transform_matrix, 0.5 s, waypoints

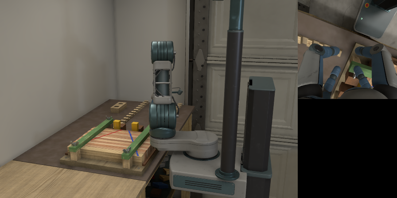R 310 -278 117, 0 -1 -100, 43 90 0, 60, tips 0 -40 157, 40 0 157, 0 39 157, -41 0 158. Base. Camera -111 1288 679, 29 -92 -27, -96 -29 -1
matrix: -0.904 0.429 0.003 0.310 0.429 0.904 -0.006 -0.278 -0.005 -0.004 -1.000 0.117; gripper: 0.060; thumb: 0.000 -0.040 0.157; index: 0.040 0.000 0.157; middle: 0.000 0.039 0.157; ring: -0.041 0.000 0.158
base: 0.000 0.000 0.000

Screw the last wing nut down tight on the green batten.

matrix: -0.942 0.336 -0.002 0.342 0.336 0.942 -0.007 -0.241 0.000 -0.007 -1.000 0.116; gripper: 0.053; thumb: 0.000 -0.036 0.157; index: 0.036 0.000 0.157; middle: 0.000 0.034 0.157; ring: -0.036 0.000 0.157
